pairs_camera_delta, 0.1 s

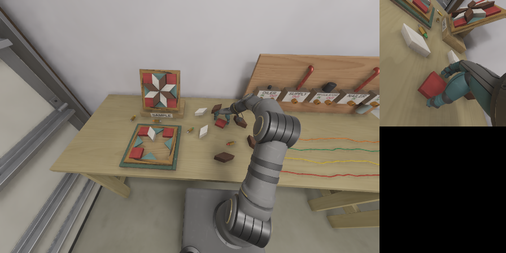R 196 -34 786, 0 65 76, -85 -41 34, 68, tips 13 -1 105, 18 79 106, 3 79 106. Base. Camera 1459, 0 -65 -76

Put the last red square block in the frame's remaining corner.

position x=+0 y=+7 z=+8 grip=-16 thumb thumb_x=+0 thumb_y=+10 thumb_z=+0 index index_x=+0 index_y=-9 index_z=+0 middle middle_x=+0 middle_y=-10 middle_z=+0 | base forward=+0 left=+0 turn_left=+0.0
